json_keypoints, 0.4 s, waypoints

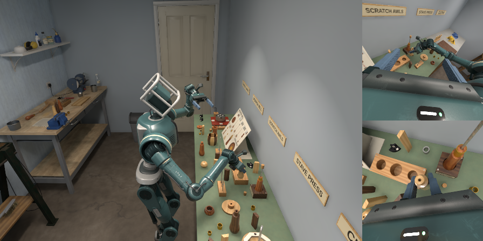R 579 -101 145, 54 32 -78, 51 -86 0, 29. L 348 153 482, 53 -77 -35, -79 -60 12, 110. Base. Camera 254 -1254 1076, -5 89 -45, 100 4 -2
{"right": {"points": [514.3, -138.8, 238.8, 566.4, -80.0, 144.9, 591.0, -122.0, 144.9]}, "left": {"points": [284.1, 245.3, 524.0, 296.3, 113.8, 489.6, 399.1, 191.8, 473.6]}, "base": [0.0, 0.0, 0.000]}

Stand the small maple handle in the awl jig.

{"right": {"points": [535.2, -79.3, 217.0, 585.9, -23.2, 123.3, 598.8, -38.8, 123.1]}, "left": {"points": [284.2, 245.5, 523.9, 296.4, 113.9, 489.6, 399.2, 191.9, 473.5]}}
